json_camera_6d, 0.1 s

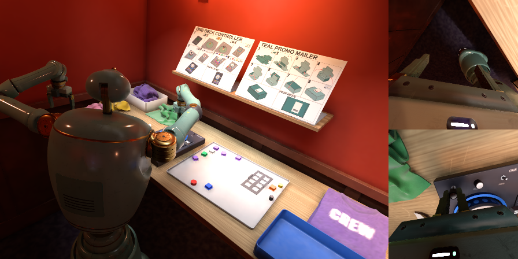R -89 -52 1594, -11 86 49, 73 41 -55, 18. L -712 -119 1331, -12 87 49, 98 19 -10, 110. Base. Camera 826, 11 -86 -49
{"right": {"position": [-0.089, -0.052, 1.594], "rotation": [0.671, -0.298, 0.679, 0.733, 0.406, -0.545], "gripper": 0.018}, "left": {"position": [-0.712, -0.119, 1.331], "rotation": [0.175, -0.466, 0.867, 0.978, 0.186, -0.097], "gripper": 0.110}, "base": [0.000, 0.000, 0.000]}

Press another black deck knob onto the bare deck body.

{"right": {"position": [-0.089, -0.052, 1.594], "rotation": [0.671, -0.299, 0.679, 0.733, 0.407, -0.545], "gripper": 0.000}, "left": {"position": [-0.712, -0.119, 1.331], "rotation": [0.175, -0.466, 0.867, 0.978, 0.186, -0.097], "gripper": 0.110}, "base": [0.000, 0.000, 0.000]}
